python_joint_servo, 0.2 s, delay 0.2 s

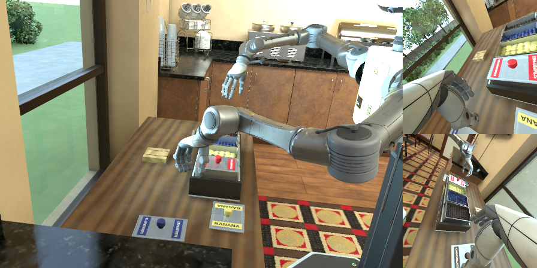R joints 64 91 -67 108 120 -49 -39, 581 -402 239, 0 0 -100, 49 87 0, 104, tips 8 -13 131, 24 113 135, 7 115 134, -11 115 130. L joints 52 63 -56 103 72 -50 10, 689 262 153, 0 -1 -100, -76 65 0, 38, tips 14 -24 134, 25 -78 136, 7 -78 135, -12 -79 131. Torso joints 722. Base. Camera 590 1233 660, 8 -93 -37, -99 -11 7
right.servo_j([1.109, 1.593, -1.175, 1.887, 2.092, -0.853, -0.688])
right.gripper.move(0.104)
right.move_thumb(0.008, -0.013, 0.131)
right.move_index(0.024, 0.113, 0.135)
right.move_middle(0.007, 0.115, 0.134)
right.move_ring(-0.011, 0.115, 0.130)
left.servo_j([0.903, 1.096, -0.977, 1.799, 1.252, -0.871, 0.173])
left.gripper.move(0.038)
left.move_thumb(0.014, -0.024, 0.134)
left.move_index(0.025, -0.078, 0.136)
left.move_middle(0.007, -0.078, 0.135)
left.move_ring(-0.012, -0.079, 0.131)
torso.move(0.722)
base.move(0.000, 0.000, 0.000)

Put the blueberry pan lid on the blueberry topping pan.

right.move_thumb(0.009, -0.013, 0.132)
right.move_index(0.024, 0.115, 0.134)
right.move_ring(-0.011, 0.116, 0.130)
left.servo_j([0.874, 1.078, -0.961, 1.543, 1.323, -0.805, 0.033])
left.gripper.move(0.037)
